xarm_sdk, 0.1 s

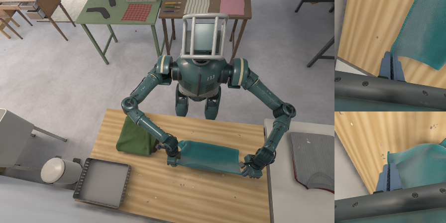R 558 -102 994, 30 5 -95, -95 -1 -31, 3. L 564 296 998, 32 -18 -93, -94 -14 -30, 3. Base. Camera 705 -2 2035, -41 -17 -90, -15 98 -11
right.set_servo_cartesian([557.8, -101.9, 993.9, -162.2, 2.8, -88.8])
right.set_gripper_position(22)
left.set_servo_cartesian([563.8, 295.9, 998.4, -161.9, -12.2, -85.7])
left.set_gripper_position(20)
base.move(0.0, 0.0, 0.0)

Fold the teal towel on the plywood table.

right.set_servo_cartesian([579.2, -101.6, 986.9, -162.1, 3.0, -88.8])
right.set_gripper_position(19)
left.set_servo_cartesian([585.1, 296.3, 992.3, -161.7, -12.0, -85.7])
left.set_gripper_position(0)
